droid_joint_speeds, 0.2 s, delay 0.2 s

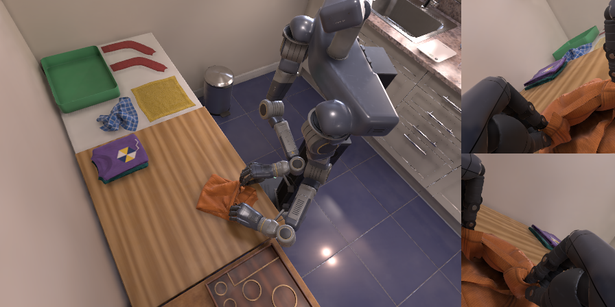R joints -67 17 -39 68 -62 -98 107, 264 171 864, 59 9 -80, 80 -5 59, 0, tips 15 39 125, 22 52 126, 4 51 125, -12 47 122, -27 49 110. L joints 7 -17 49 92 87 -90 -94, 310 289 866, 44 -41 -80, -70 40 -59, 0, tips 15 -38 126, 22 -51 126, 4 -49 125, -12 -47 122, -28 -49 109. Torso joints 657. Base. Camera 466 710 1945, -12 -54 -84, -99 7 10

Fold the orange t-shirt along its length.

[-0.16, 0.09, -0.02, -0.24, 0.03, -0.12, 0.16, 1.00, 0.000, 0.000, 0.000, 0.000, 0.000, 0.000, 0.000, 0.000, 0.000, 0.000, 0.000, 0.000, 0.000, 0.000, 0.000, -0.22, -0.09, 0.16, -0.18, 0.22, 0.04, -0.18, 1.00, 0.000, 0.000, 0.000, 0.000, 0.000, 0.000, 0.000, 0.000, 0.000, 0.000, 0.000, 0.000, 0.000, 0.000, 0.000, 0.000, 0.000, 0.000, 0.00]
